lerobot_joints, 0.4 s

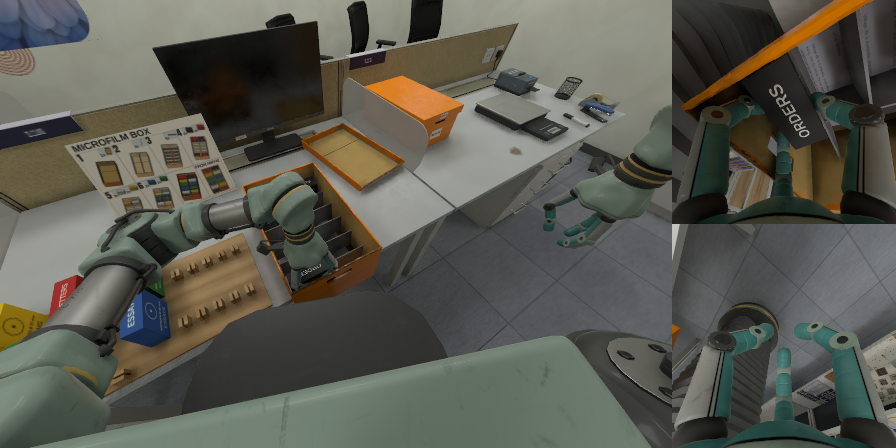R joints 57 100 -53 112 -119 112 -53, 291 -545 230, -2 1 -100, -86 -50 1, 28, tips 0 -22 147, 19 11 147, -19 11 147. L joints 67 16 -77 117 -142 123 75, 338 -3 112, -17 -8 -98, 92 34 -18, 46, tips 0 40 147, 24 -14 145, -22 -14 146. Torso joints 346. Base. Head -10 52. Camera 99 -16 623, 60 -10 -79, -17 -98 0
{"right_j1.pos": 56.5, "right_j2.pos": 100.4, "right_j3.pos": -53.2, "right_j4.pos": 111.9, "right_j5.pos": -119.4, "right_j6.pos": 112.4, "right_j7.pos": -53.5, "right_grip.pos": 20, "right_thumb_x.pos": 0.0, "right_thumb_y.pos": -22.1, "right_thumb_z.pos": 146.8, "right_index_x.pos": 19.2, "right_index_y.pos": 10.9, "right_index_z.pos": 146.6, "right_middle_x.pos": -19.2, "right_middle_y.pos": 11.0, "right_middle_z.pos": 146.6, "left_j1.pos": 66.6, "left_j2.pos": 16.2, "left_j3.pos": -77.2, "left_j4.pos": 116.8, "left_j5.pos": -141.8, "left_j6.pos": 123.1, "left_j7.pos": 75.1, "left_grip.pos": 33, "left_thumb_x.pos": 0.0, "left_thumb_y.pos": 40.3, "left_thumb_z.pos": 146.8, "left_index_x.pos": 23.6, "left_index_y.pos": -13.5, "left_index_z.pos": 145.0, "left_middle_x.pos": -21.9, "left_middle_y.pos": -13.6, "left_middle_z.pos": 145.7, "t1.pos": 345.9, "forward.pos": 0.0, "left.pos": 0.0, "turn_left.pos": 0.0, "pan.pos": -10.0, "tilt.pos": 52.0}

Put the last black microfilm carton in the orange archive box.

{"right_j1.pos": 56.5, "right_j2.pos": 100.4, "right_j3.pos": -53.2, "right_j4.pos": 111.9, "right_j5.pos": -119.3, "right_j6.pos": 112.4, "right_j7.pos": -53.5, "right_grip.pos": 20, "right_thumb_x.pos": 0.0, "right_thumb_y.pos": -21.5, "right_thumb_z.pos": 146.8, "right_index_x.pos": 19.2, "right_index_y.pos": 11.0, "right_index_z.pos": 146.5, "right_middle_x.pos": -19.5, "right_middle_y.pos": 11.2, "right_middle_z.pos": 146.6, "left_j1.pos": 65.3, "left_j2.pos": 16.4, "left_j3.pos": -78.1, "left_j4.pos": 116.4, "left_j5.pos": -142.8, "left_j6.pos": 121.9, "left_j7.pos": 75.2, "left_grip.pos": 22, "left_thumb_x.pos": 0.0, "left_thumb_y.pos": 22.5, "left_thumb_z.pos": 142.5, "left_index_x.pos": 23.3, "left_index_y.pos": -3.8, "left_index_z.pos": 142.9, "left_middle_x.pos": -19.3, "left_middle_y.pos": -2.5, "left_middle_z.pos": 143.1, "t1.pos": 345.9, "forward.pos": 0.0, "left.pos": 0.0, "turn_left.pos": 0.0, "pan.pos": -10.0, "tilt.pos": 52.0}
